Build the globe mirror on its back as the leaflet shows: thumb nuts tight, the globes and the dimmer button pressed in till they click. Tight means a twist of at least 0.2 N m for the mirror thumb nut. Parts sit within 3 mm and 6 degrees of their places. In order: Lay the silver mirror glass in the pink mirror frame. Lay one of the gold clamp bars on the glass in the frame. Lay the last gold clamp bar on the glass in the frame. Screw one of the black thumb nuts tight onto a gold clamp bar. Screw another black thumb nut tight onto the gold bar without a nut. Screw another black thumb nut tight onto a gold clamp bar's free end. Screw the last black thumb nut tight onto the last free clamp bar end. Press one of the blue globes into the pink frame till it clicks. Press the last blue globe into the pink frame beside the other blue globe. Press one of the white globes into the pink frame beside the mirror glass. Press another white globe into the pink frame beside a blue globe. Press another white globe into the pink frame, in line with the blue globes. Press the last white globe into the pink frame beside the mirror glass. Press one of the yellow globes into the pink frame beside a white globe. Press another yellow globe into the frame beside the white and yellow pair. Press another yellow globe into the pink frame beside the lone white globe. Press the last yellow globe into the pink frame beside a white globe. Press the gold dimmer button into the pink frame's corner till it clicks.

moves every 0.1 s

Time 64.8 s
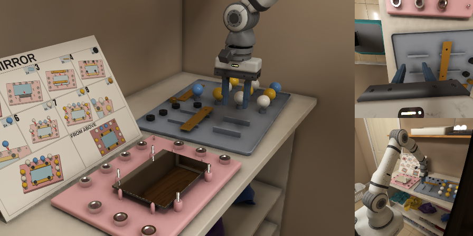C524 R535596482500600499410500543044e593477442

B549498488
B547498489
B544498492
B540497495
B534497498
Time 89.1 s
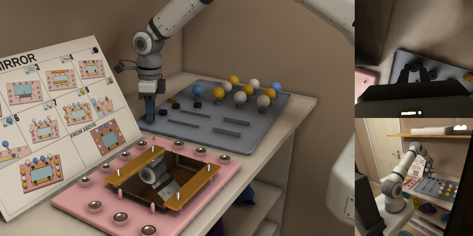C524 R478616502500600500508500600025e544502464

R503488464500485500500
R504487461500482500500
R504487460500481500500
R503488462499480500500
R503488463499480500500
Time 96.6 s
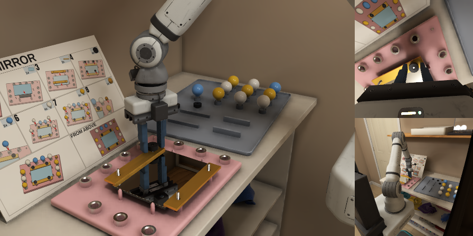C524 R484606439500600500583500556034e550482431

R500500500500441500500
R500500500500441501500
R500500500500441501500
R500500500500440500500
R500500500500440500500
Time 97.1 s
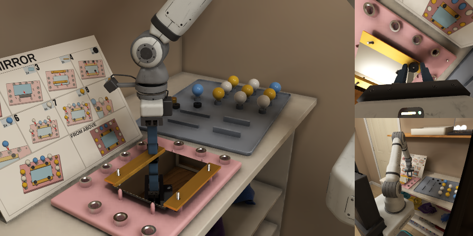C524 R484606440500600500483500598034e550482431

R500500500500441500500
R501500500500441500500
R500499500500441500500
R500500500500441501500
R500500500500441501500
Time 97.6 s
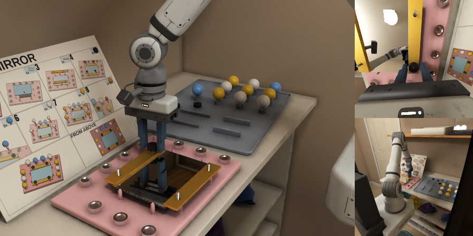C524 R484606439501600500406501535034e550482431

R501500500500441501500
R500500500500440500500
R500500500500440500500
R500500500500441500500
R500500499500441501500
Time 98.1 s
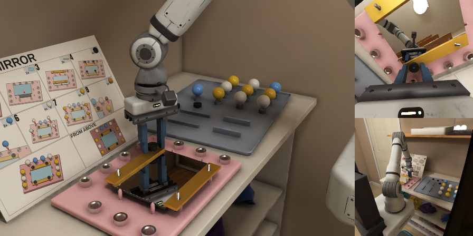C524 R484606439501600500423500436034e550482431

R500500500500445501500
R500499500500464500500
R500499500500485500500
hold
R501500500500500500466
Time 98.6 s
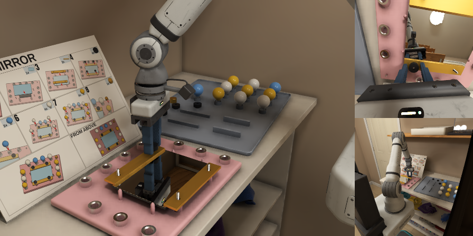C524 R484606439500600500466500406034e550482431

hold
hold
hold
hold
hold
R500500500500523500500
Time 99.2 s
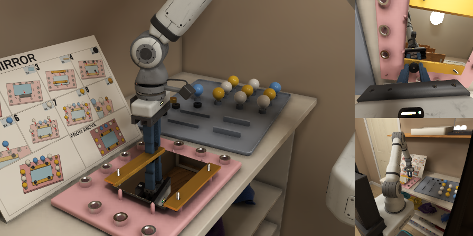C524 R484606439501600500466500406025e550482431

R500500500500547500500
R500500500500559500500
R500500500500559500500
R500500500500559500500
R500500501500559500500
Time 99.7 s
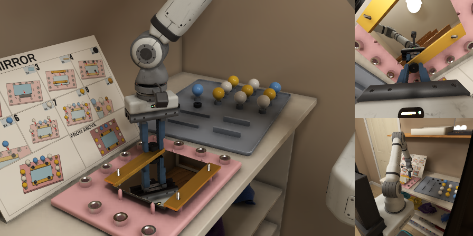C524 R484606439500600500404500471025e550482431

R500500501500560500500
R500500501500560500500
R500500501500559500500
R501500501500559500500
R501500501500559500500
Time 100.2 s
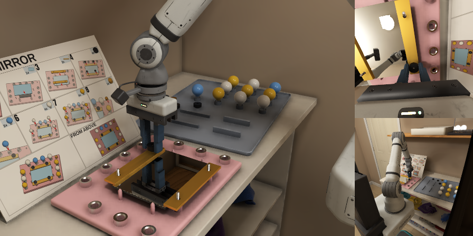C524 R484606439500600500427500568025e550482431

R501500500500560500500
R501500500500560500500
R501500500500559500500
R501500500500559500500
R501500500500559499500
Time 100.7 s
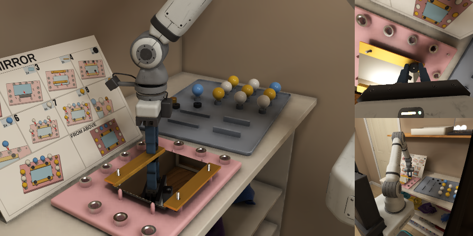C524 R484606439500600500522500598025e550482431

R501500500500560499500
R501500500500560500500
R501500500500560500500
R501500500500559500500
R501500500500559500500
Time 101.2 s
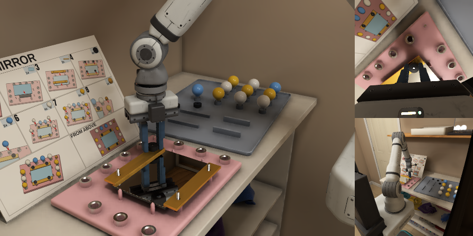C524 R484606440500600500596500530025e550482431

R500500500500559500500
R500500500500559500500
R500500500500559500500
R500500500500560500500
R500500500500560500500
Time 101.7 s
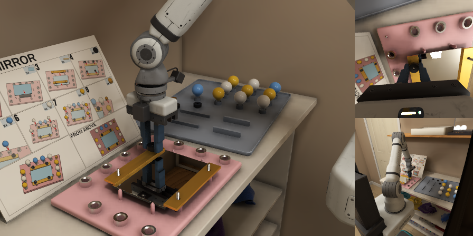C524 R484606439500600500574500433025e550482431

R500500500500560500500
R500500500500555500514
R500500500500536500509
R500500500500515500500
hold
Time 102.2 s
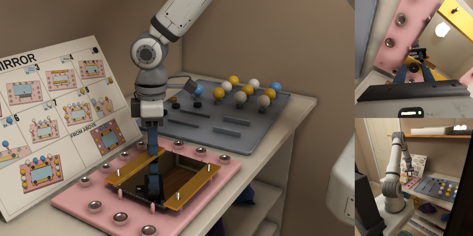C524 R484606439500600500509500400038e550482431

hold
R500500500
hold
hold
R500500500500477500500
R500500500500454500500
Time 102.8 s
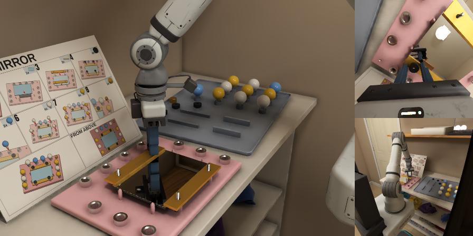C524 R484607439500600500528500404034e550482431

R500500500500441500500
R500499500500441500500
R500499500500441500500
R500500500499441500500
R501500500499440500500
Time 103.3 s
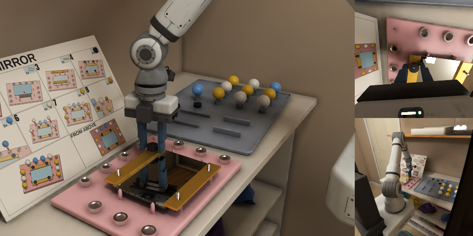C524 R484607439501600500597499476034e550482431

R501500500500440500500
R500499500500440501500
R500500499500441500500
R500500500500441500500
R500500500500441500500
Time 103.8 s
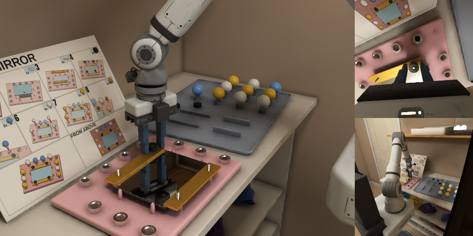C524 R484607439500600500569500572034e550482431

R500500500500441500500
R500500500500441500500
R500500500500440500500
R500499500500440500500
R500499500500441501500
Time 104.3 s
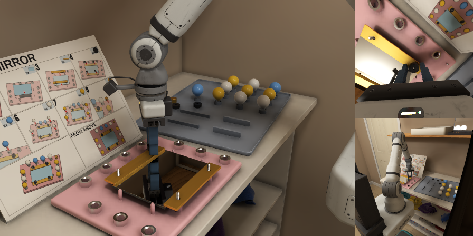C524 R484607439501600500472500596034e550482431

R500500500500441501500
R501500500500441500500
R500500500500440500500
R500500500500440500500
R500500500500441500500
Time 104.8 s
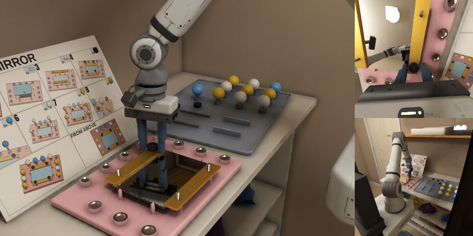C524 R484607439501600500403501524034e550482431

R500500500500441500500
R500499500500441501500
R501499500500441501500
R501499500500441501500
R500500500500440500500
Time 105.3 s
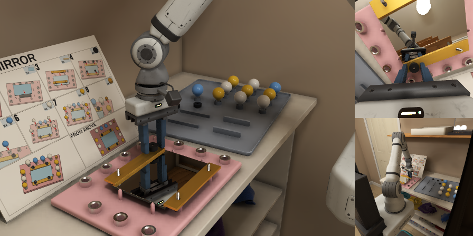C524 R484606439500600500430500429034e550482431

R500500500500444500500
R500500500500464500500
R500500500500485500500
hold
R500500500500500500466
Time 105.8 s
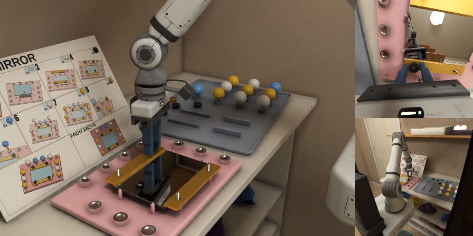C524 R484607439501600500467500406034e550482431

hold
hold
hold
hold
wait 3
R500500500500523500500
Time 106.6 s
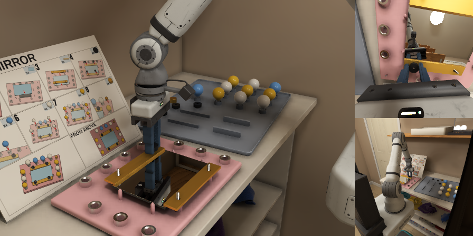C524 R484607439501600500466500406025e550482431

R500500500500547500500
R500500500500559500500
R500500500500559500500
R500500500500559500500
R500500500500559500500
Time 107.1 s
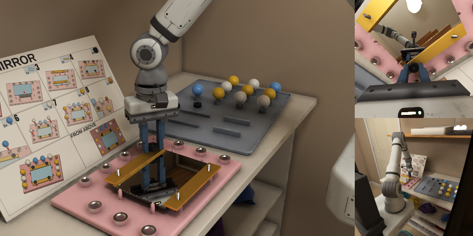C524 R484607439500600500404500471025e550482431

R500500500500560500500
R500500500500560500500
R500500500500559500500
R500500500500559500500
R500500500500560500500
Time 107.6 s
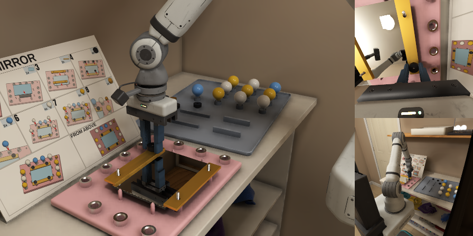C524 R484607439501600500420501560025e550482431

R500500500500560500500
R500500500500559500500
R500500500500559500500
R500500500500559500500
R500500500500560500500
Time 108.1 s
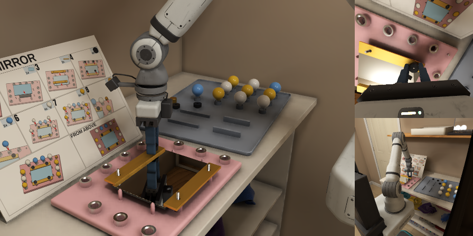C524 R484607439500600500522500598025e550482431

R500500500500560500500
R500500500500559500500
R500500500500559499500
R500500500500559499500
R500500500500560500500
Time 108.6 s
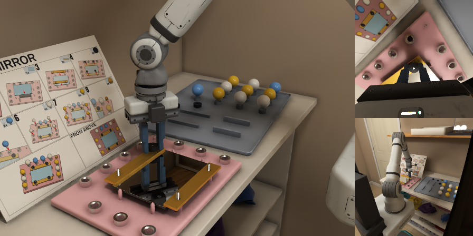C524 R484607439501600500595500530025e550482431

R500500500500560500500
R500500500500559500500
R500500500500559500500
R500500500500559499500
R500500500500560499500
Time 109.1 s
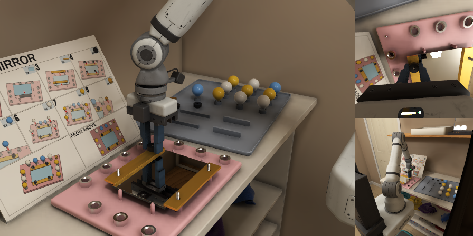C524 R484607439500600500580500441025e550482431

R500500500500560499500
R500500500500556500514
R500500500500536500509
hold
hold
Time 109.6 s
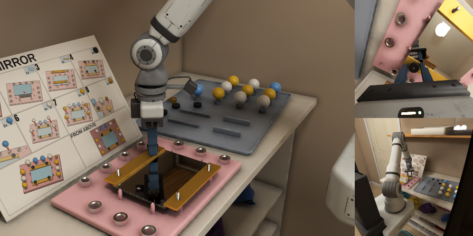C524 R484607439500600500509500400034e550482431

R501500500500500500500
hold
hold
hold
R500500500500477500500
R500500500500454500500
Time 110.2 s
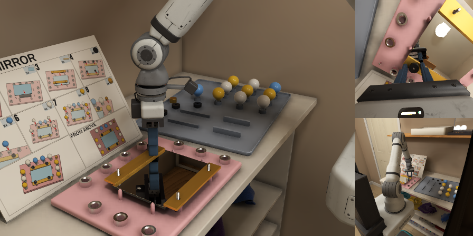C524 R484607439500600500519500402034e550482431

R500500500500442500500
R500499500500441500500
R500499500500440500500
R500499500500440500500
R500500500500441500500
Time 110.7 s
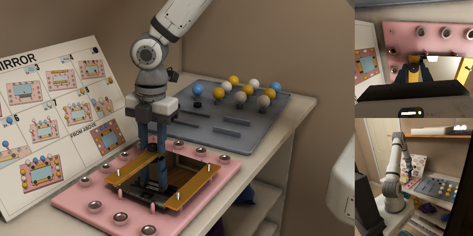C524 R484607439500600500594500466034e550482431

R500500500500441500500
R500500500500441500500
R500500500500440500500
R500499500500440500500
R500499500500441500500
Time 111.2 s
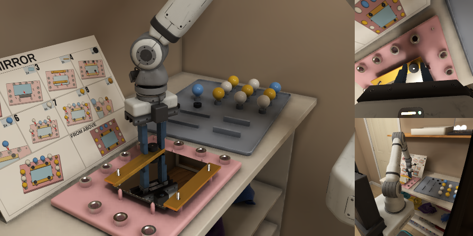C524 R484607439500600500583500556034e550482431

R500499500500441500500
R501500500500441500500
R501500500500441500500
R500500500500441500500
R500500500500440500500
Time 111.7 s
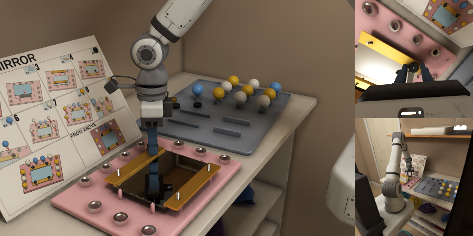C524 R484607439500600500483500599034e550482431

R500500500500440500500
R500499500500441500500
R500499500500441500500
R500500500500441500500
R500500500500441500500
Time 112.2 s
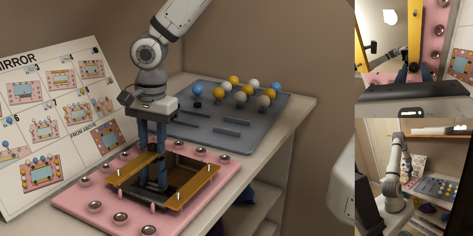C524 R484607439501600500410501544034e550482431

R500500500500441501500
R501499500500440501500
R501499500500440500500
R500499500500441500500
R499500499500441500500
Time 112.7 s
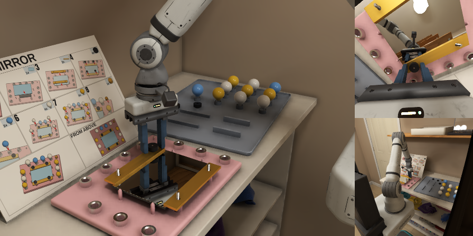C524 R484606439501600500423500436034e550482431

R500500500500445500500
R500500500500464500500
R500500500500485500500
hold
R501500500500500500466
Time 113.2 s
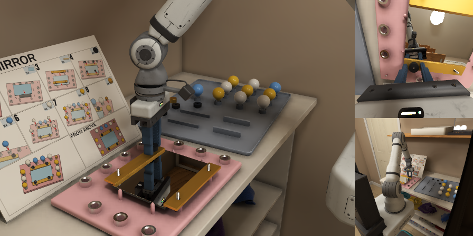C524 R484607439501600500466500406034e550482431

hold
hold
hold
hold
hold
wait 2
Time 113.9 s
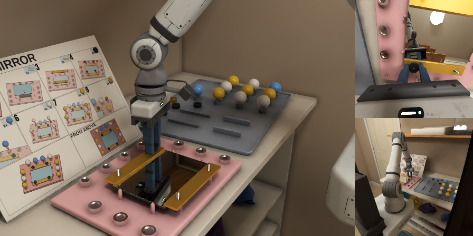C524 R484607439501600500466500406026e550482431

R500499500500523500500
R500499500500546500500
R500499500500559500500
R500499500500559500500
R500500500500559500500
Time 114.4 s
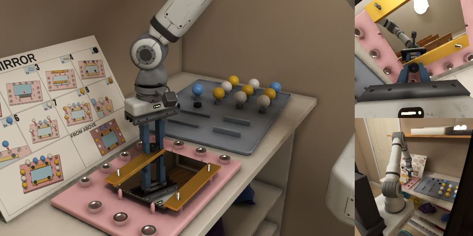C524 R484607439501600500412500452026e550482431

R500500501500559500500
R500500501500560500500
R500500501500560500500
R500500501500559500500
R501500501500559500500
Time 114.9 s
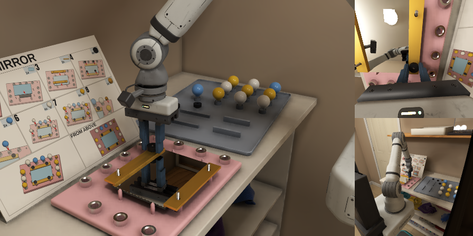C524 R484607439500600500414500552026e550482431

R501500501500559500500
R501500500500559499500
R501500500500559499500
R501500500500560499500
R501500500500560500500
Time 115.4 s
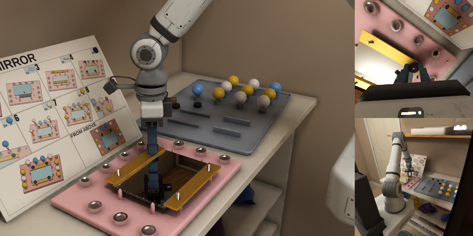C524 R484607439500600500501500600026e550482431

R501500500500559500500
R501500500500559500500
R501500500500559500500
R501500500499559500500
R501500500499559500500
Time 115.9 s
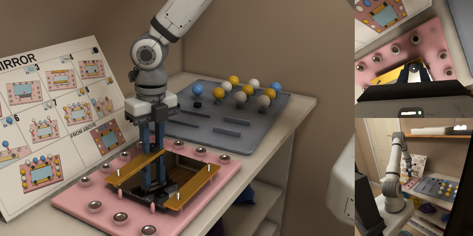C524 R484607439500600500587500550026e550482431

R501500500500560500500
R500500500500560500500
R500500500500559500500
R500500500500559500500
R500500500500559500500
